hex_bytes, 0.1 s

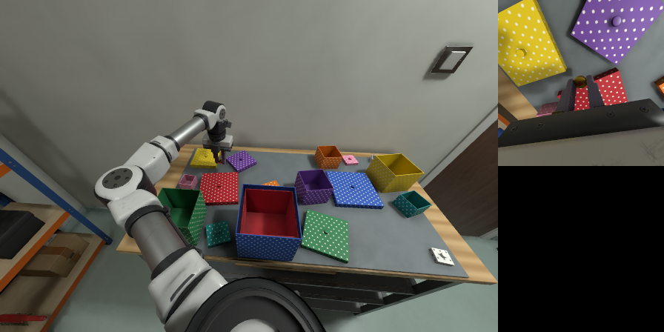R -123 511 568, -1 100 -1, 98 1 -18, 21. Base. Camera 587, 0 69 72, 100 0 0

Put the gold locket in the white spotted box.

8459167F38057FC839FFF800800800
